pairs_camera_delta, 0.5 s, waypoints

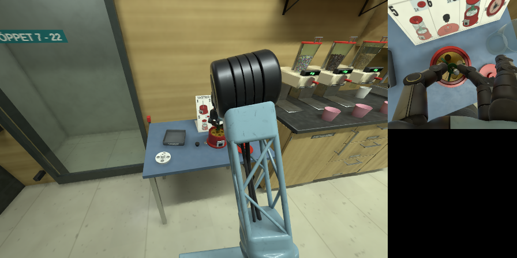R 174 -32 977, 14 48 87, 98 7 -20, 20, tips 0 -23 175, 30 104 173, 0 20 177, -30 106 171. Base. Head -6 35. Camera 703, 0 -81 -58

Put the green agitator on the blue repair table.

position x=+0 y=-62 z=-45 grip=-15 thumb thumb_x=+0 thumb_y=+9 thumb_z=-3 index index_x=+0 index_y=-3 index_z=+1 middle middle_x=+0 middle_y=-18 middle_z=-6 ring ring_x=+0 ring_y=-6 ring_z=+3 | base forward=+0 left=+0 turn_left=+0.0
